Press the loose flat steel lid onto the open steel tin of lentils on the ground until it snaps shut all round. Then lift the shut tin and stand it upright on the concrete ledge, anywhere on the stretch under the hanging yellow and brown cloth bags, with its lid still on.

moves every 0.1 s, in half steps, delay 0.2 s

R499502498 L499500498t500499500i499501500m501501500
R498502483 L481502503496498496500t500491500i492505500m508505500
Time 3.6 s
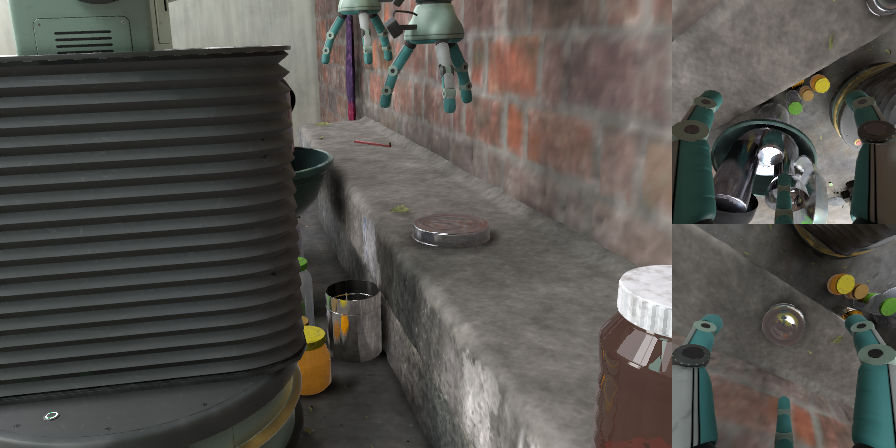C516 R540526516500600500484500599142t500418647i571541647m429541647e521473447 L514511611500600500516500401142t500582647i571459647m429459647e447464633

R498502461 L453502512487496487500t500488500i490506500m510506500
R499500431 L418504523476492478500t500489500i490505500m510505500
R500500409 L390502534469488473500t500492500i490505500m509505500
R501500390 L372506539459484471500t500494500i490505500m510505500
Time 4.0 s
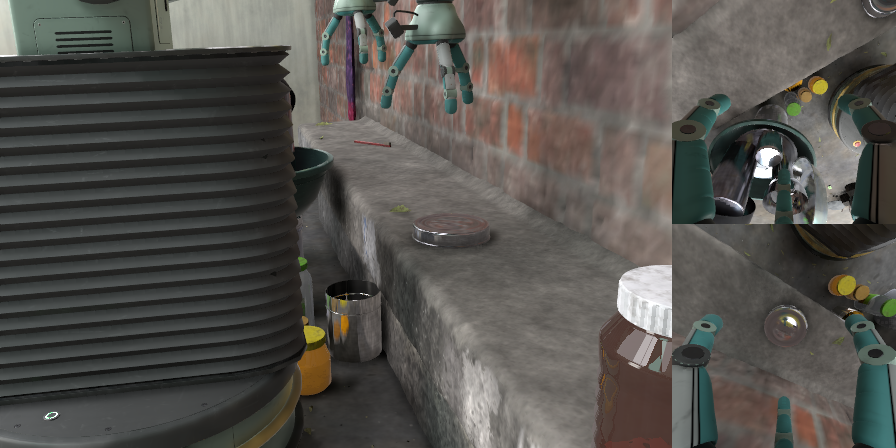C516 R540526511500600500484500599142t500418647i571541647m429541647e521473443 L508511613505600494517493402125t500570647i561465647m439465647e438467636

R501502381 L362510537451480468500t500495500i491506500m510506500
R502502378 L369526520439476467500t500495500i491506500m509506500
R502502378 L388544495427474469500t500493500i490506500m510506500
R503502389e485486429 L427566465413470474500t500492500i490506500m510506500e361522475
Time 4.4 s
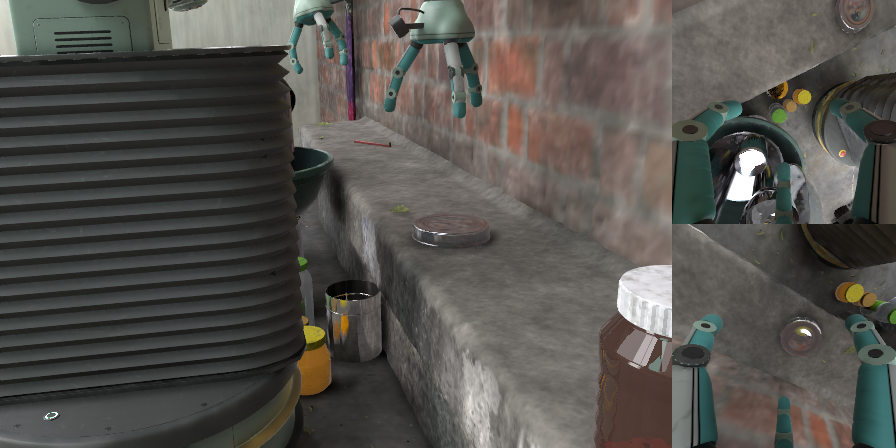C516 R540526495500600500484500599142t500418647i571541647m429541647e521473430 L491512618521594475522470407105t500564647i551470647m449470647e414471640

R501502403 L473584440408468481500t500491500i490506500m510506500
R500502424 L513598431411464497500t500492500i490506500m510506500
R499502440 L541606429421462512500t500492500i489506500m511506500
R500500460 L551610428435464530500t500492500i489506500m511506500
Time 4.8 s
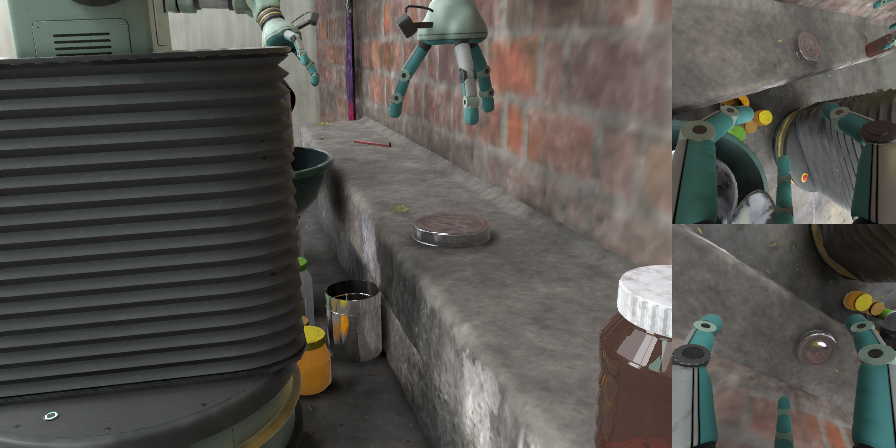C516 R541526477500600500485500599142t500418647i571541647m429541647e516473411 L480524609541566437529425440078t500553647i538478647m462478647e387476636

R500502478 L555612426448468544500t500489500i489506500m511506500
L552610421459474552500t500488500i489506500m511506500e622510516
L548610416468478556500t500488500i495503500m505503500e630514510
L541610411475482557500t500487500i495503500m505503500e630516501
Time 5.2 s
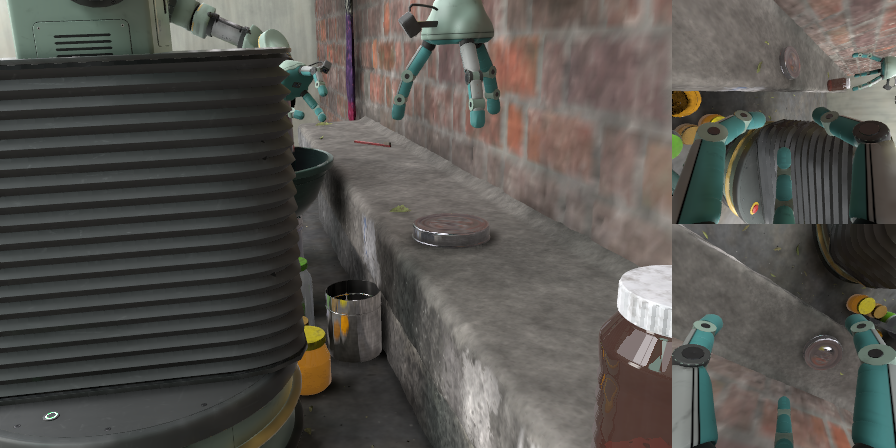C516 R541526472500600500484500599142t500418647i571541647m429541647e515472407 L488539599543552426550418471054t500543647i527485647m473485647e398477638

L530610407482484558500t500487500
L519612408489484555500t500496498i492505497m508505497
L508614411496480551500t500487495i481511491m519511491
L496620419503476547500t500495499i495503498m505503498
